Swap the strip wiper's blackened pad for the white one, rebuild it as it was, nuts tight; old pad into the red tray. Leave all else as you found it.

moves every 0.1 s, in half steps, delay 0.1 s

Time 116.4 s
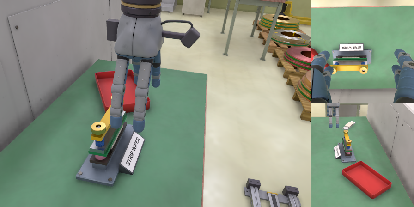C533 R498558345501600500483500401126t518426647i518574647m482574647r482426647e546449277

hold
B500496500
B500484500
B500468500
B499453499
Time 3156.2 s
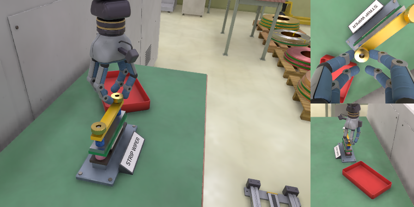C533 R480576379500600500432500426025t519479647i518520646m482513644r482486644e536458325

R494498483502382500500t499509497i502492497m500497499r500503499
R500500482500382500500t500510496i502489496m500495498r500505498
R502500482500384500500t500509497i502490497m500497499r500503499
R502500484500404500500t500510497i502490497m500497499r500503499
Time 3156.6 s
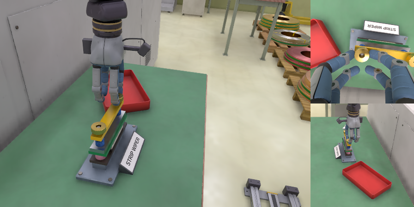C533 R479576375500600500518500402024t519480647i518520646m482511644r482489643e536457323

R503500488500428500500t499510497i502488497r500502500
R501500492500460500500t499511496i502487496m500496499r500504499
Rt499510497i502489497m500499500r500501500
Ri503489497
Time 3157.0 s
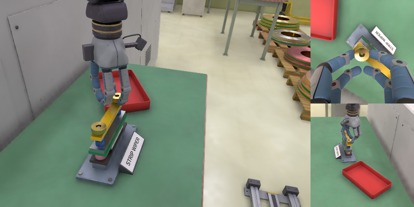C533 R480576373500600500558500419024t519480647i518520646m482508643r482492643e536457322

Rt499509497i503490497r500498501
Rt499507498i502493498
R500500500500506500500t500502499i501498499r500500499
R498500502500514500500t501500500i500501500r500501499
R498500504500528500500t500499500r500500499
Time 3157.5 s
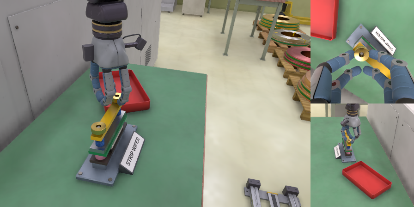C533 R479576373500600500555500416026t519478647i518521646m482509643r482491642e536457322

R497500506500546500500i500501500m500501500r500499500
R497500510500572500500t500499500i500501500m500502500r500498501
R498500514498594500500t500498500i500503500m500504500r500496501
R500500516498606500500t500494499i500506500m500511501r500489502
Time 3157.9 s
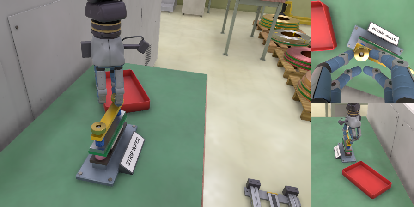C533 R479576375500600500511500401030t519477647i518522647m482510643r482490643e535458323

R502500516500608500500t500493499i500507500m500515503r500485503
R506500515500608500500t500496500i500505500m500514503r500487503
R508500515498608500500i500502500m500510502r500491502
R510502513498608500500t500501500r500495501
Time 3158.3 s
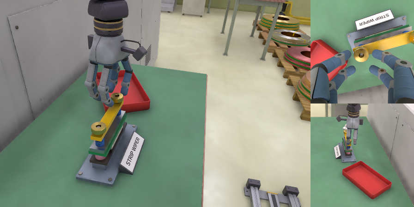C533 R480576378500600500440500420042t519471647i518528647m482525646r482475646e536458325

R513502511500608498500
R515500508500608498500r500498500
R515500504498608500500
R516500502498608500500
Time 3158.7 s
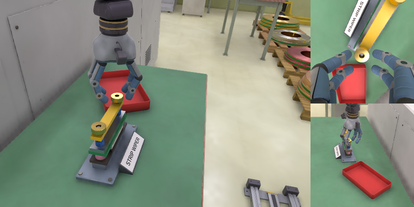C533 R482576380500600500401500483041t519472647i518528647m482527646r482472646e537458326

R516500500500608500500
R516500496500608500500
R515500492500608500500
R513500490498608500500
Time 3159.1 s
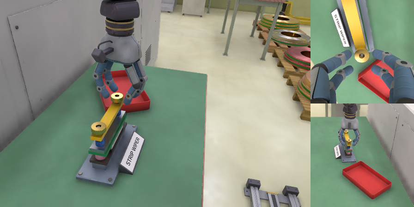C533 R486576379500600500417500556041t519472647i518528647m482527646r482472646e539457325

R511500489498606500500
R509500487498608500500
R506500485500602498500
R503500490500566498500
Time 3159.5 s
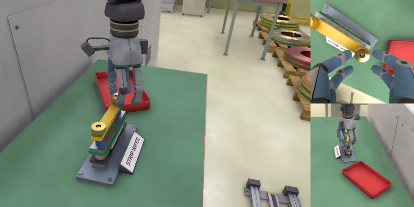C533 R488576377500600500476500597041t519472647i518528647m482527646r482472646e540455323

R502500496500526500500
hold
hold
Rt500502500i500498500m500499500r500501500
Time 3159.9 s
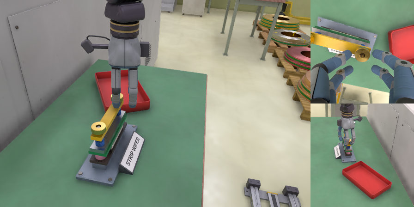C533 R488576376500600500488500599040t519472647i518528647m482527646r482472646e540455323

Rt500505500i500495500m500496500r500505500
Ri500491500m500492500r500508500
Rt500505500i500495500m500496500r500504500
Rt500505500i500495500m500496500r500504500
Rt500505500i500499500m500496500r500504500
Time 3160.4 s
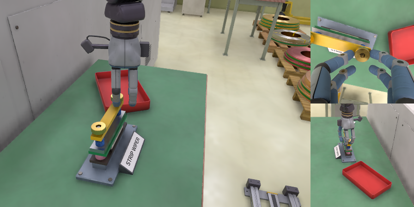C533 R488576376500600500488500599029t519477647i518522647m482522646r482478646e540455323

Rt500502499i500494498m500496499r500505499
Rt500506497i500488496m500491497r500510497
Rt500510496i500482494m500486495r500514495
Ri500483494
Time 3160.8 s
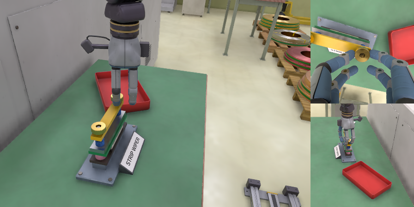C533 R488576376500600500488500599024t519480646i518520646m482513644r482487644e540455323

Rt500511497i500482494m500491497r500509497
R500500500500490500500
R498500502500478500500
R497500506500458500500r500502499
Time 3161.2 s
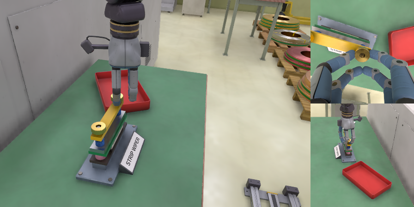C533 R488576377500600500481500598024t519481646i518520646m482507642r482494642e540455323

R497500508500440500500t499509497i500484495m500499500r500501500
R493500511500416500500t499508497i500485496m500501501r500499501
R493500513502398500500i500487496m500502501r500498501
R491500511502390500500t499506498i500488496m500503501r500497501
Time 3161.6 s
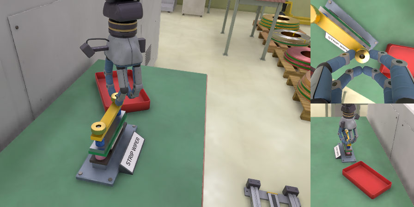C533 R486576379500600500433500574024t519480646i518520647m482508643r482493643e539456324

R487500510500388500500t499506498i500490497m500503501r500496501
R485500506500388500500m500503501
R485500506500388500500i500489497m500501501r500499501
R482500498502390500500t500508497i500486495m500498499r500502499
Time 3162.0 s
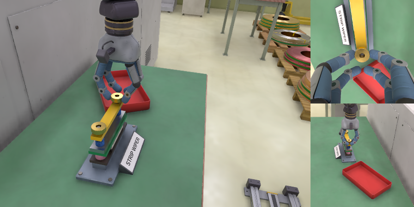C533 R484576380500600500400500506024t519480646i518520647m482511644r482489644e537458326

R482500500502390502500t499509497i500485495m500496499r500504499
R483498494500388502500t499508497i500488496m500499499r500501499
R485498492500388500500m500499500r500501500
R485500492502388500500t499509497i500488496
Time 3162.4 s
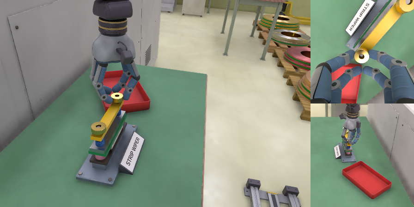C533 R480576379500600500424500435024t519479647i518519646m482509643r482491643e536458325

R488500487502388500500i500489496m500501500r500499500
R492498485502390502500i500487496m500499500r500501500
R496500482500390502500i500489496m500501500r500500499
R500500482500390500500i500488496m500499500
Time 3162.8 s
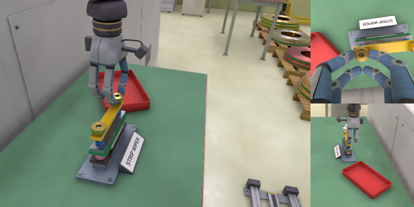C533 R479576376500600500491500400024t519479647i518519646m482508643r482492643e535458324

R498500484500392500500t499510496i500487495m500498499r500502499
R502500486500408500500t500511496
R505500489500430500500i500486495m500498499
R505500495500460500500t500512496i500484494m500497499r500503499
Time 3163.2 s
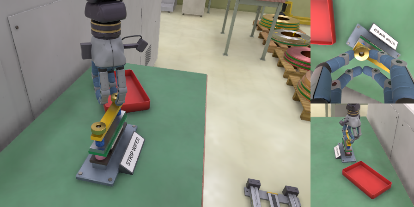C533 R479576373500600500552500415024t519479646i518519646m482507642r482493642e536457322

hold
hold
hold
R500500502500506500500t500506499i500492498m500499500r500501500
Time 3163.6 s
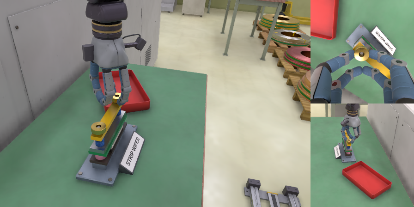C533 R479576373500600500558500418024t519479646i518519646m482507642r482493642e536457322

R500500502500512500500t500501500i500499500m500501500r500500501
R498500504500526500500t500499500i500501500r500499500
R499500506500544500500m500501500
R497500510500574500500t500499500i500501500m500501500r500499500
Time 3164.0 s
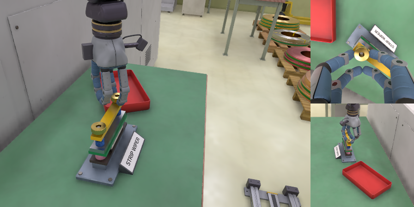C533 R479576374500600500542500409028t519477647i518521647m482508643r482492642e536457323

R498500514500598500500m500502500r500498500
R498500516500610500500t500496500i500505500m500506501r500494501
R502500518498614500500t500492500i500507500m500515503r500485503
R506500517498616500500t499492499i500506500m500516503r500484503
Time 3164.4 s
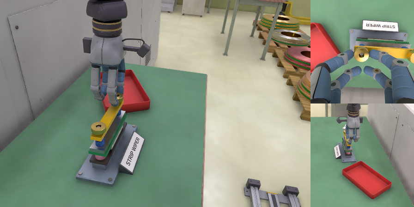C533 R479576377500600500471500404035t519474647i518525647m482514644r482487643e535458324

R510502515498614500500t499497500m500513503r500486503
R512502513500614498500t499501500m500508502
R513500511498614498500t500503500m500504501
R515500506498614500500r500498500
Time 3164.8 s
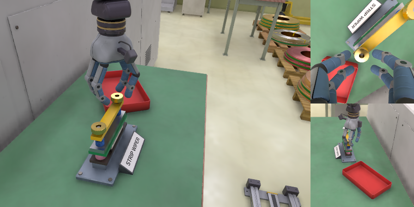C533 R481576380500600500411500455041t518471647i518528647m482527647r482474646e536458326

R517500504500614500500
R518500500500614500500m500501500r500499500
R518500498500614500500
R517500494498614500500
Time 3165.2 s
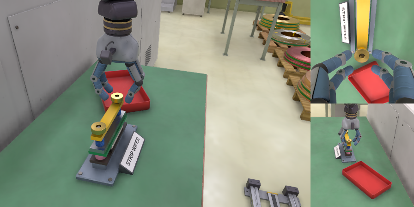C533 R485576380500600500405500532040t518472646i518528647m482528647r482473646e538457325

R515502490498614500500
R511500487500614500500
R508498485500614498500
R506500483498614498500
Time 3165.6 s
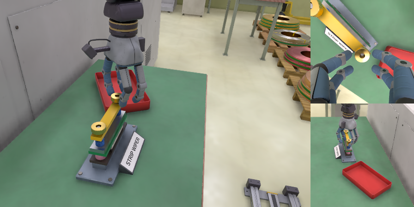C533 R487576378500600500457500590040t518472646i518528647m482528647r482473646e540456324

R504500483498616500500
R500500482500616500500
R496500482500614500500
R492500485498614500500
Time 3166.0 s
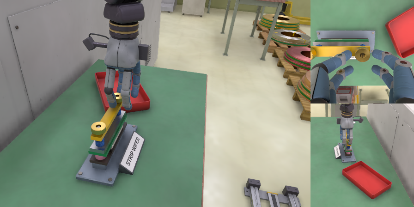C533 R487576374500600500535500594040t518472646i518528647m482528647r482473646e540455322

R490500487498614500500
R487500489500614500500
R485500490500614500500
R483500494498614500500
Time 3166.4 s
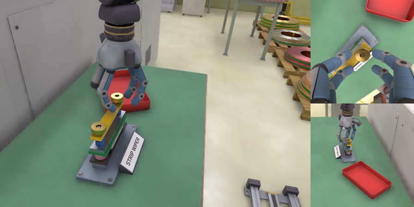C533 R485576372500600500592500540040t518472646i518528647m482528647r482473646e539455321

R484500498498614500500
R482502502498614500500
R484500502500608500500
R490500503500570498500
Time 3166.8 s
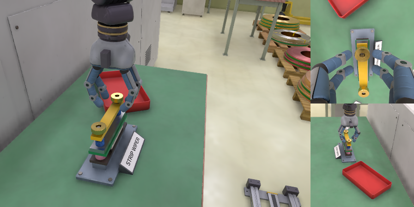C533 R482576372499600500593501463040t518472646i518528647m482528647r482473646e537456321

R496500500500528498500
R500502500500506500500
hold
hold
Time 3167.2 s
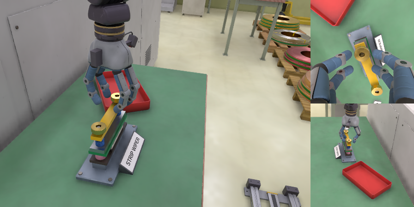C533 R481576372500600500587500451040t518472646i518528647m482528647r482473646e537456321

Rt500501500i500498500m500498500r500501500
Rt500505500i500495500m500495500r500504500
Rr500508500
Rt500505500i500495500m500495500r500504500
Rt500505500i500495500m500495500r500504500
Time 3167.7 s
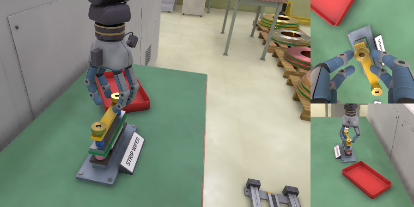C533 R481576372500600500587500451030t518477646i518523647m482523647r482478646e537456321

Rt500505500i500495500m500495500r500504500
Rt500502499i500497499m500497499r500503499
Rt500505498i500491497m500492497r500508498
R500500500t500510496i500485494m500487495r500513495
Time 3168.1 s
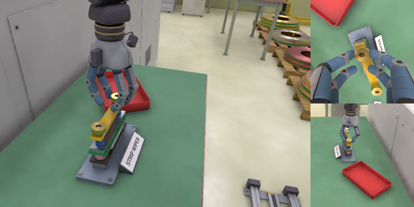C533 R481576372500600500587500451026t518479647i518521647m482519646r482481646e537456321

Rt500511496i500484494m500487495r500513495
R500498500500498500500t500512496i500483494m500490496r500511496
R502498500500490500500t500512496m500494498
R502498500500478500500m500497499
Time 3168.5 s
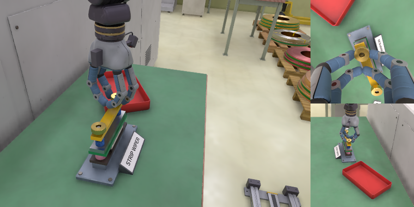C533 R481576372500600500589500454024t518480646i518520646m482507642r482494641e537456321

R506498499500458500500
R510498497500438500500
R514498498500414500500
R516500500502396500500
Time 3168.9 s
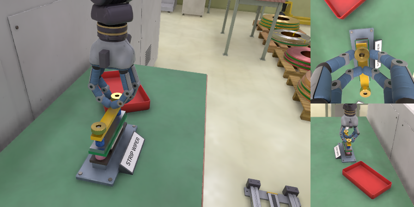C533 R483576371500600500600500492024t519480646i518520646m482507642r482494642e538455321

R517500504502386502500
R515500506502384500500r500502499
R513500511500382500500
R510500515500382500500
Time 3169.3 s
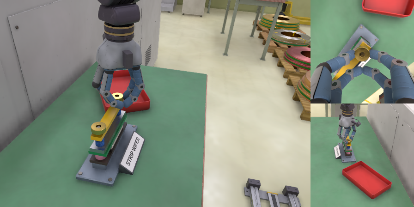C533 R486576372500600500581500558024t519480646i518520646m482507642r482494642e539455321

R510500515500382502500t499510497i500484495m500499500r500501500
R508500515502382500500t499510497
R504498516502382500500t499509497i501485495
R498500516502382500500i501485495m500499500r500500501
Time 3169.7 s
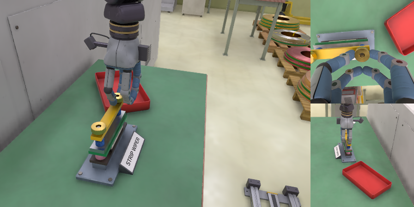C533 R487576376500600501503499600024t519480646i518520647m482507642r482493642e540455323

R500500516500382500500t499508498i501487496m500501501r500499501
R494500515500382500500t499507498i501488496m500502501r500498501
R489500513500382500500i501489497m500503501r500498501
R489500513502382500500t499505498i501491497m500504501r500496501
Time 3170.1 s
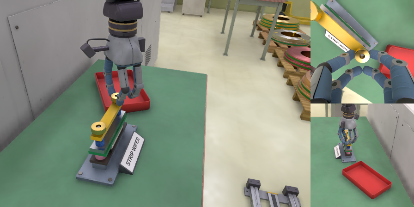C533 R486576379500600500429500571024t519480647i518520647m482509643r482492643e539456325

R485500508502384500500i501492497m500504501r500495501
R485500508502384500500t500504498i501493498m500504501
R482500502500382500500t500505498i501492497m500502500r500498500
R482500500500382500500t500509497i501487496m500496499r500504499
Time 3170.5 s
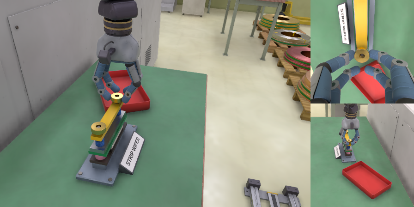C533 R483576380500600500400500497025t519479646i518520647m482513644r482487644e537458326

R481500494500384500500t499510497i501486495m500494498r500506498
R485500490502384500500i501486495m500494498r500506498
R485498490502382502500t499512496i501485495m500495498r500505498
R486500487500382502500i501484494m500496498r500504498
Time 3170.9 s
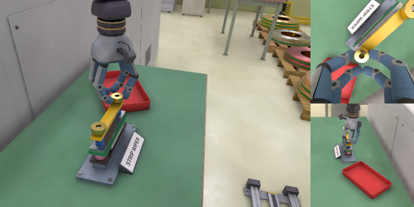C533 R480576379500600500434500425024t519479647i518519646m482507642r482493642e535458325

R492500485500384500500i501485495m500497499r500503499
R492500485502384502500t499512496i501486495m500498499r500502499
R500500482502382500500t499510496i501488496m500500501r500500501
R500498482500386500500t499511497i501487496m500499500r500501500
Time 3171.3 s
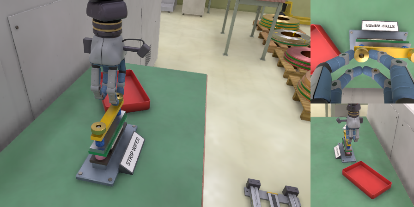C533 R479576375500600500509500400024t519479646i518519646m482507642r482493642e535458323

R502500486500404500500i501487496
R505500489500430502500i502487496m500500499r500500499
R505500495500460500500t500509497i502488496m500501500r500499500
R502500498500484500500t500507497i502491497m500503501r500497501
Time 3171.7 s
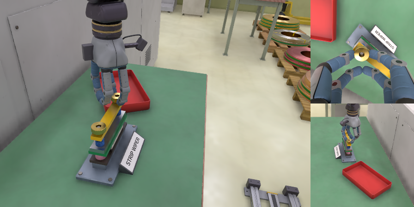C533 R480576373500600500557500418024t519479647i518519647m482508642r482492642e536457322

Rt500507498i502492498m500504502r500496502
Rt499506498i502493498m500504502r500496502
Rt499505498i501494498m500502500r500499500
R500500500500506500500t500502499i500498499m500499499r500501499
R498500502500514500500t501500500i500501500m500498499r500502499
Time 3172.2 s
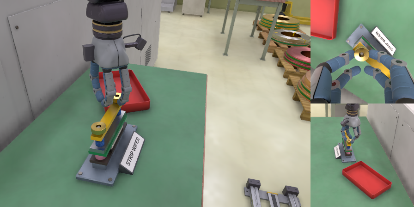C533 R480576373500600500558500418025t519479647i518520647m482511644r482489644e536457322

R498500504500528500500t500499500r500501499
R497500506500544500500t500499500i500501500m500500499r500499500
R497500510500572500500t500499500i500501500m500501500
R498500514498596500500t500497500i500503500m500504501r500496501
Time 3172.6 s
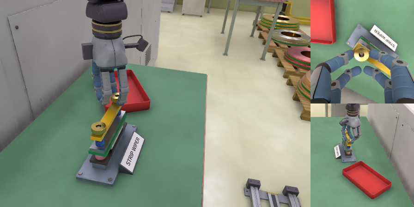C533 R479576374500600500542500409028t519477647i518521647m482510643r482490643e536457323

R500500516498608500500t500493500i500506500m500511502r500489502
R502500516498610500500i500506500m500514503r500486503
R506500515500610498500t500497500m500513503r500487503
R508502515500610498500t500501500m500509502r500491502
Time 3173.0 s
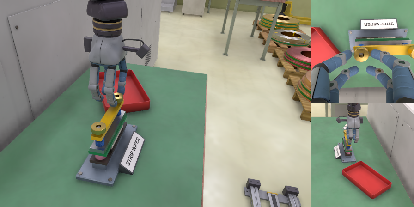C533 R479576377499600500472500404039t519471647i518526647m482518645r482482645e535458324

R512502513498610500500m500505501
R513500511498612500500m500503500r500497500
R515498508500612500500
R515500504500610500500
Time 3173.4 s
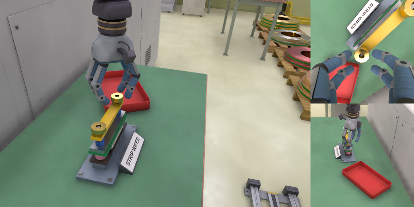C533 R481576380500600500409500460040t519472647i518528647m482527646r482473647e536458326

R518500502500610500500
R518502498498610500500
R516500496498610500500
R513500492498610500500
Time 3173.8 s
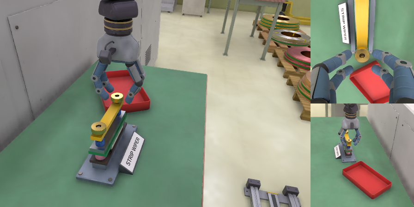C533 R485576380500600500406500535040t519472647i518528647m482528646r482472647e538457325

R513500488500612498500
R511500487500604498500
R505500491500568500500
hold
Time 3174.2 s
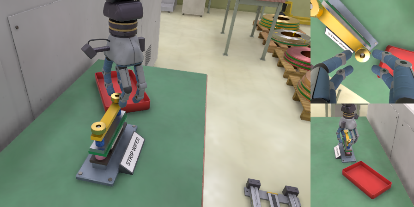C533 R487576378500600500454500589040t519472647i518528647m482528646r482472647e540456324

R500500500
R500500500500500500500
hold
Rt499503500i500498500m500499500r500502500
Rt499506500i500494500m500495500r500505500
Rm500492500
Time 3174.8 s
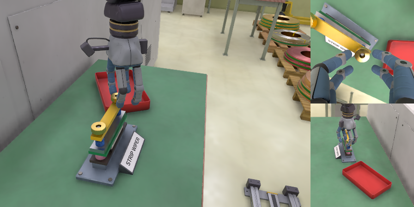C533 R487576378500600500459500591038t519473647i518527647m482527646r482473647e540456324

Rt500506500i500494500m500496500r500505500
Rt500505500i500494500m500496500r500505500
Rm500496500r500505500
Rt500504498i500496498m500497499r500503499
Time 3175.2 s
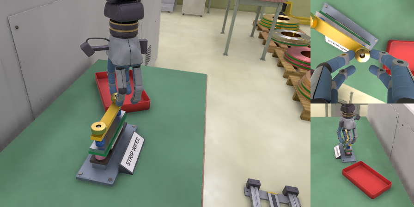C533 R487576378500600500459500591027t518479647i518522647m482521646r482479647e540456324

Rt500508497i500489496m500492497r500508497
R500500500500498500500t500512495i500483494m500487495r500513495
R500500502500490500500t500512495i500483493m500487495r500512495
R498500504500478500500t500513496i500482494m500490497r500509497
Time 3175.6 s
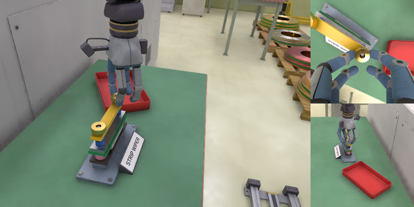C533 R487576378500600500458500591025t518480647i518521647m482512643r482489643e540456324

R497498506500460500500t500513496
R495498507500440500500m500498500
R491500509500416500500t500512496i500484495m500499500r500501500
R487500510500396500500t500510497i500487496m500502501r500498501
